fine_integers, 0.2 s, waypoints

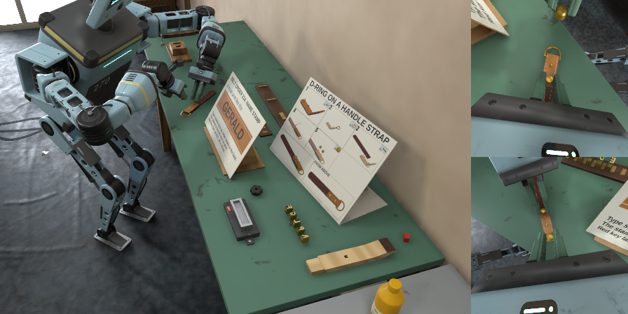R 422 56 105, 8 61 -79, 99 -13 1, 15. L 422 149 44, -5 -63 -78, -100 7 0, 15. Base. Camera 1265 -1156 967, -35 70 -63, 89 45 0
42222,5570,10517,-19701,-17315,-6859,1481,42221,14931,4376,17537,-18859,6193,1478,0,0,0

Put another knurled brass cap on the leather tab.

42209,5592,10525,-19699,-17314,-6864,0,42131,14663,3875,17547,-18845,6199,0,7,19,-5
